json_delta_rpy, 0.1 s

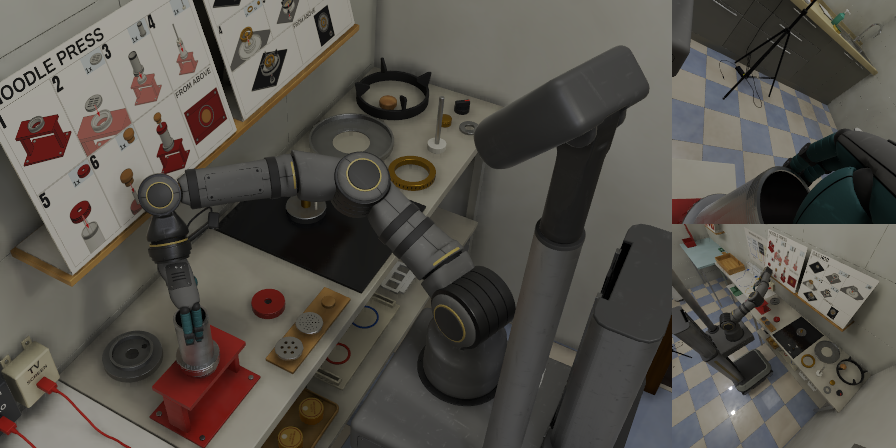R 448 214 209, 0 1 -100, -72 70 0, 49, tips 12 6 105, 18 68 106, 3 68 105. Base. Camera -151 801 1186, 36 -63 -69, -87 -49 0

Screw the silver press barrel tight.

{"arm": {"position": {"x": 0.3, "y": 0.3, "z": 0.1}, "rotation": {"roll": -0.2, "pitch": 0.2, "yaw": -5.2}, "grip": 0.42}}
